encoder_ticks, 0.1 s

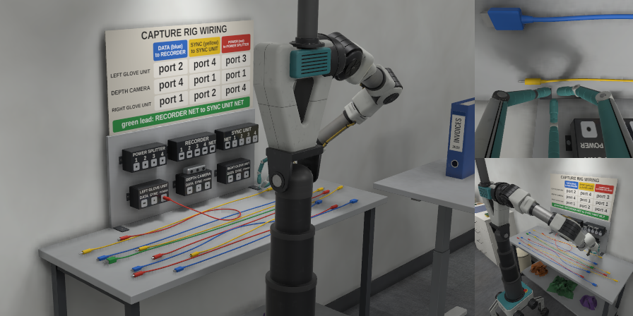R joints 27 71 -72 88 16 -17 9, 586 -520 32, 64 0 -77, 38 87 32, 13, tips 0 -13 200, 11 6 199, -11 6 199. Torso joints 486. Base. Camera -1193 1428 843, 68 -69 -26, -71 -70 1
2359,2857,1232,3047,2226,1853,2148,13,0,-13,200,11,6,199,-11,6,199,486,0,0,2048

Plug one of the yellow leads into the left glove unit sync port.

2355,2832,1233,3012,2215,1864,2150,13,0,-13,200,11,6,199,-12,7,199,486,0,0,2048
